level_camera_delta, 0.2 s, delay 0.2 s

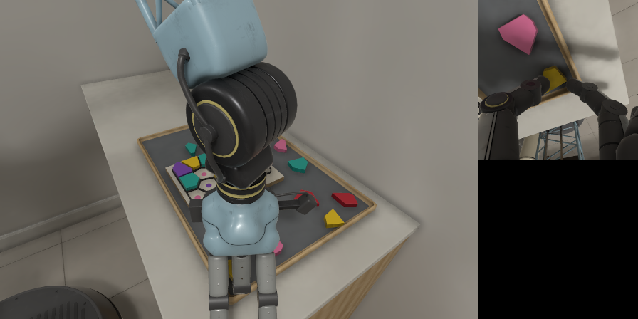R 6 391 220, 0 100 0, 6 0 -100, 23, tips 0 -24 176, 30 125 157, 0 22 178, -30 125 157. Camera 444, 1 62 79, 100 -2 0

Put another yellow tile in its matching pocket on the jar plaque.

R500508500500500500501t500499500i500500500m500500500r500499501
